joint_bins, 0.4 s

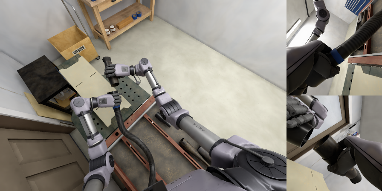R joints 39 -3 59 88 -72 -101, 657 17 1126, 42 74 -53, -9 62 78, 40, tips 16 19 123, 23 72 124, 5 76 125, -14 79 121, -35 79 109. L joints 21 -5 93 61 -105 -98, 499 41 1051, 24 -48 -84, 44 83 -35, 19, tips 16 -27 122, 22 -62 123, 5 -60 124, -13 -68 121, -37 -88 109. Torso joints 624. Base. Camera 213 -24 1713, 36 -16 -92, -40 -91 0

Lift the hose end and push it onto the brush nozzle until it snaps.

135 124 116 130 119 108 68 128 128 128 128 129 129 128 128 128 128 128 128 128 128 128 128 128 128 128 128 128 11 128 128 128 128 128 128 128 128 128 128 128 128 129 127 128 128 128 128 128
